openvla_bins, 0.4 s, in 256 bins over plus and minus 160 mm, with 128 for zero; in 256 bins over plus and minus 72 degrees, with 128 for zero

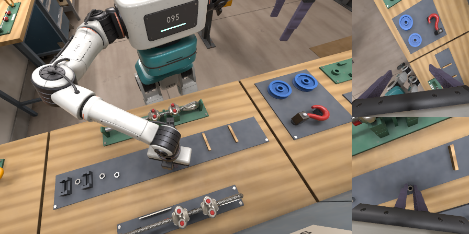R -13 183 620, 4 48 88, 98 15 -13, 18. L 362 -323 554, 4 48 88, -6 88 -48, 128. Base. Camera 646, -5 -48 -87

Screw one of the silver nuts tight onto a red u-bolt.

126 104 84 128 128 128 0 128 128 128 128 128 128 255 128 128 128
